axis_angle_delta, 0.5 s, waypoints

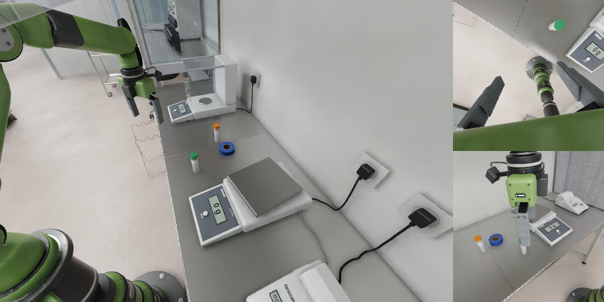R 476 49 309, 0 0 -100, 0 -100 0, 104. Camera 76 -446 669, 66 30 -68, 41 -91 0

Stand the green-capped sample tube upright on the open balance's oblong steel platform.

position: 4.7 -11.8 -15.2; rotation: -0.07 -0.95 -0.30 24.3; gripper: 6.0
